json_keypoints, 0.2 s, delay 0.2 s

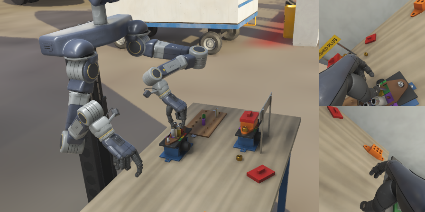R 383 -393 1006, 0 0 -100, 100 1 0, 69, tips 15 5 125, 24 88 126, 6 89 126, -10 40 66, -21 39 60. L 392 -18 1002, 1 0 -100, -100 -1 -1, 15, tips 15 -26 124, 15 -68 126, 7 -44 70, -10 -41 63, -21 -38 58. Base. Camera 992 -1176 1668, -47 79 -40, 87 48 -7
{"right": {"points": [383.0, -393.1, 1126.2, 338.4, -393.7, 1006.3, 427.1, -392.5, 1006.1], "thumb": [15.0, 4.8, 124.5], "index": [24.0, 88.4, 125.7], "middle": [6.5, 88.6, 125.6], "ring": [-10.1, 40.2, 65.8], "little": [-21.1, 38.9, 59.8]}, "left": {"points": [390.9, -18.5, 1122.4, 374.3, -18.4, 1002.3, 409.0, -18.0, 1002.5], "thumb": [14.9, -26.1, 124.4], "index": [15.0, -67.6, 125.5], "middle": [6.7, -44.0, 69.8], "ring": [-10.3, -41.4, 63.1], "little": [-21.2, -38.3, 57.5]}, "base": [0.0, 0.0, 0.000]}

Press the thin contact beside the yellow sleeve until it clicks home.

{"right": {"points": [382.9, -392.8, 1126.5, 337.9, -393.6, 1006.6, 427.3, -392.3, 1006.4], "thumb": [14.9, 4.7, 124.6], "index": [24.0, 88.6, 125.7], "middle": [6.4, 88.8, 125.7], "ring": [-10.2, 40.2, 65.8], "little": [-21.5, 38.9, 60.0]}, "left": {"points": [400.4, -17.2, 1108.7, 383.6, -17.2, 988.6, 418.6, -16.7, 988.8], "thumb": [14.7, -25.8, 124.4], "index": [14.8, -68.2, 125.4], "middle": [6.5, -43.9, 72.9], "ring": [-10.1, -40.4, 65.2], "little": [-20.6, -38.8, 59.7]}, "base": [-0.1, 0.0, 0.000]}
